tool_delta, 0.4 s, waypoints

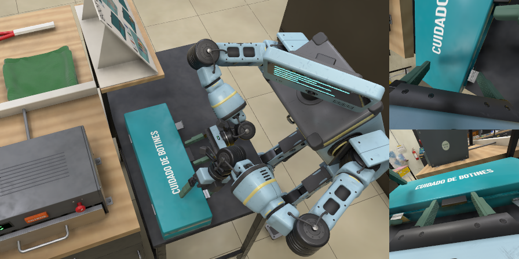R 47 1202 708, -91 25 -35, -36 0 93, 78. L 61 1192 544, -47 86 -19, 81 50 30, 110. Base. Camera 1278, 4 83 56, 100 -5 0

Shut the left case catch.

R507500496500495501500 L500500499500500500500 B500500500
